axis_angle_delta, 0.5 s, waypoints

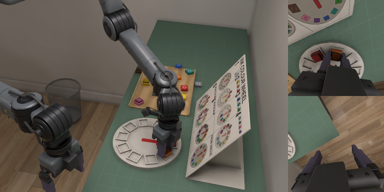R 349 -258 957, 0 0 -100, 0 -100 0, 94. L 474 84 835, -1 0 -100, -25 -97 0, 31. Base. Camera 790 -589 1641, -41 68 -61, 85 53 2

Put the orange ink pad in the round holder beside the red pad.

right position: 0.0 0.0 0.0
left position: 0.1 0.0 -0.5; rotation: -0.18 -0.87 0.46 0.1; gripper: 4.6
base: 0.0 0.0 0.0
